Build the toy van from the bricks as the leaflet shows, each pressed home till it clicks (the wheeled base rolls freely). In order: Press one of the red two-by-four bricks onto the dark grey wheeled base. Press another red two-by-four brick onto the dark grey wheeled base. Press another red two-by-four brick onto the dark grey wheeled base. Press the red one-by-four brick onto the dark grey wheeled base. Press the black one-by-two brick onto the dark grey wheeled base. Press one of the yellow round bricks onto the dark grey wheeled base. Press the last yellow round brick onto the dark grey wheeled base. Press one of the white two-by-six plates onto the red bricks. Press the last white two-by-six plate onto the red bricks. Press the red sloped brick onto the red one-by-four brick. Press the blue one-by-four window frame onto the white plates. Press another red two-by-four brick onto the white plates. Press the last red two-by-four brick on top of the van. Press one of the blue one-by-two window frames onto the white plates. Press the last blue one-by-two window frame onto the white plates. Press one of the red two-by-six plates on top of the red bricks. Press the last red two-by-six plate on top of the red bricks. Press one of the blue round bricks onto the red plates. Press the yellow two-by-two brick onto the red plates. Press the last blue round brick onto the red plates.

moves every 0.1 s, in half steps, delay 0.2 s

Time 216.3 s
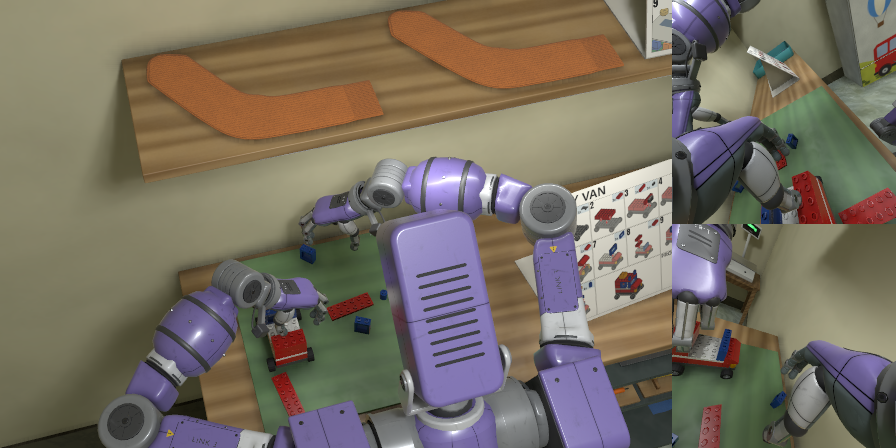C554 R494855499500600500403500524075t515502624i524591625m506592625r490540566e586795469 L482860456499600500414499448045t515484625i524425625m507424625r490460566e418821386

L552510527502460499500t500497500i500503500m500504500
L551514525503460497500t500497500
L549518524503460497500t500494498i499504499m500504499r500500499
L549522524501460498500t500498500i500501500m500501500r500499500
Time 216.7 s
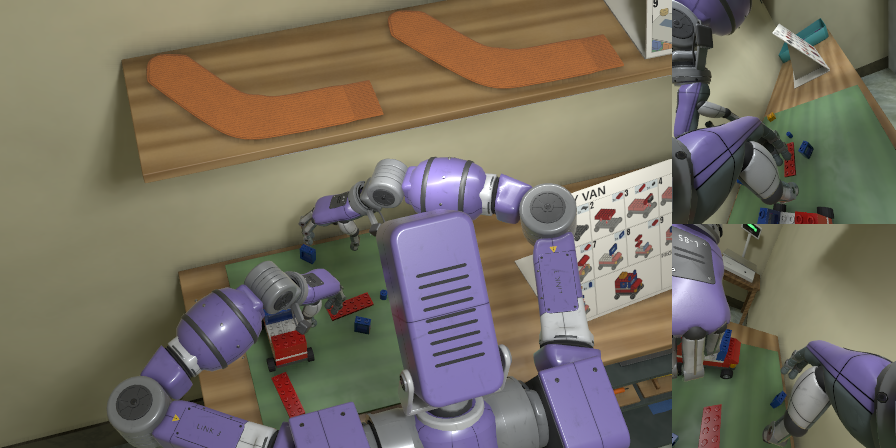C554 R494855499500600500403500524075t515502624i524591625m506592625r490540566e586795469 L492862462500600501432501427031t515477625i524431625m507431625r490460566e421822394

L547524524501460498500t500494499i500502500m500503500r500500499
L545528523502460499500t501488497i500505499m499505498r500500497
L543534523502462499500t500501500i500499500m500499500r500500501
L540542522502464499500r500500501
